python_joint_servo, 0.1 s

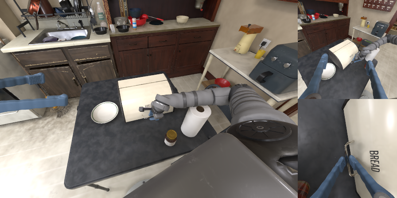R joints 46 60 -76 122 -164 83 -35, 461 -267 771, 35 2 -94, 91 -22 34, 12. L joints 62 61 -35 136 -103 68 -15, 432 89 1209, 37 -81 -45, -92 -39 -5, 124. Camera 89 -38 1426, 59 -33 -74, -49 -87 0
right.servo_j([0.803, 1.054, -1.330, 2.125, -2.855, 1.445, -0.607])
right.gripper.move(0.012)
left.servo_j([1.085, 1.058, -0.607, 2.372, -1.794, 1.187, -0.255])
left.gripper.move(0.124)

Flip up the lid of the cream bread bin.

right.servo_j([0.813, 1.049, -1.340, 2.108, -2.847, 1.430, -0.606])
left.servo_j([1.084, 1.058, -0.606, 2.371, -1.793, 1.187, -0.256])
